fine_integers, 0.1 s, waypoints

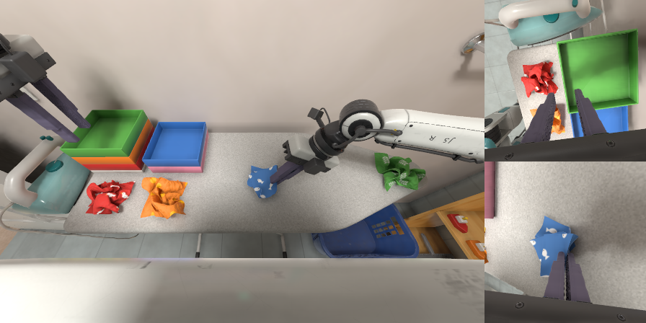R 380 -102 912, 1 44 -90, 0 -90 -44, 4. L 420 390 1077, 0 0 -100, 100 -1 0, 36. Base. Head 0 55. Camera 142 0 1345, 57 0 -82, 0 -100 0
38001,-10177,91164,-26808,-27,-126,404,41982,39013,107749,-22270,-22142,-1,3560,0,0,0,8,9588

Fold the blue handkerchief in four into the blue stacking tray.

37987,-10486,91071,-26923,-9,-63,15,42044,38999,107796,-22310,-22176,60,3560,-14,6,0,-6,9576
